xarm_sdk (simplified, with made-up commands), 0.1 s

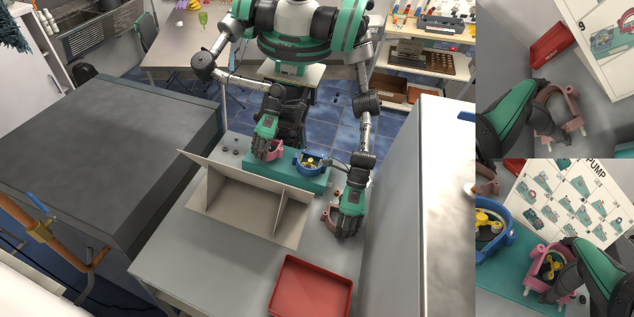R 415 56 93, 1 -1 -100, 100 0 1, 96, tips 14 -13 122, 21 109 121, 4 104 125, -12 103 122, -28 102 103. L 563 377 19, 1 0 -100, -99 -12 -1, 96, tips 15 14 122, 21 -112 120, 4 -106 126, -12 -105 121, -28 -102 104. Base. Camera 1126 275 834, -61 -30 -73, -42 91 -2
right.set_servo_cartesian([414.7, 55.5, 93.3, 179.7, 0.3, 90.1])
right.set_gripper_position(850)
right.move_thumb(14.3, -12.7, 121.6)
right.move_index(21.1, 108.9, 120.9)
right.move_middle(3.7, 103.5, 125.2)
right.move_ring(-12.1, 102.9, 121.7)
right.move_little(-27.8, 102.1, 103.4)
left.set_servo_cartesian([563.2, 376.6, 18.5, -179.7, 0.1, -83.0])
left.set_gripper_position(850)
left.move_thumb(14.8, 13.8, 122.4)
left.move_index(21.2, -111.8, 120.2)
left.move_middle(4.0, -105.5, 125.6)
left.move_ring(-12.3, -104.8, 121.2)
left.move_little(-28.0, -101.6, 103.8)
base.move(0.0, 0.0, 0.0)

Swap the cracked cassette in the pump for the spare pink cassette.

right.set_servo_cartesian([414.8, 55.6, 88.0, 179.7, 0.3, 90.0])
right.set_gripper_position(788)
right.move_thumb(13.5, -2.4, 123.7)
right.move_index(20.3, 104.4, 122.7)
right.move_middle(4.0, 93.0, 126.0)
right.move_ring(-12.1, 103.1, 121.6)
right.move_little(-28.6, 102.0, 103.6)
left.set_servo_cartesian([563.4, 376.6, 18.4, -179.6, 0.0, -83.0])
left.set_gripper_position(819)
left.move_thumb(15.4, -2.1, 126.4)
left.move_index(21.2, -104.3, 122.6)
left.move_middle(3.9, -98.0, 126.5)
left.move_little(-28.2, -102.8, 102.7)
base.move(-0.2, 0.1, 0.0)
